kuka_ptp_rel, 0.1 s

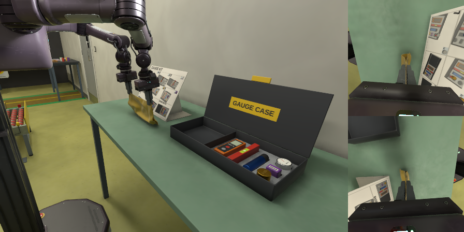R joints 92 34 -108 95 -70 -5 61, 512 -150 956, 10 -1 -99, -99 2 -10, 2. L joints 92 28 -108 91 -70 -4 63, 517 110 956, 11 0 -99, 99 -2 11, 3. Torso joints 820. Base. Camera 84 -957 1229, 54 76 -36, 81 -58 1

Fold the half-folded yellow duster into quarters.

R: PTP_REL {A1 -1.20, A2 1.97, A3 -0.89, A4 5.00, A5 1.65, A6 -5.37, A7 2.23}
R: GRIP(0.0)
L: PTP_REL {A1 -1.10, A2 1.88, A3 -0.85, A4 5.12, A5 1.53, A6 -5.35, A7 2.51}
L: GRIP(4.1)
